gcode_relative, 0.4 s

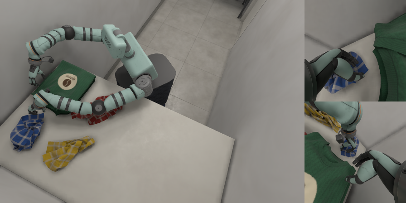R 693 -75 982, 0 0 -100, 81 59 0, 40, tips 12 13 105, 18 66 105, 4 66 105. L 780 53 869, 0 0 -100, -96 28 0, 30, tips 13 -18 105, 17 -61 106, 3 -61 105. Base. Camera 463 703 1898, -30 -34 -89, -87 49 10

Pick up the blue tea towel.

T1 G91 G1 X0.0 Y0.0 Z0.0 A0.0 B0.0 C0.0 S40.3
T2 G91 G1 X11.2 Y-2.2 Z-31.1 A0.0 B0.3 C0.1 S30.2
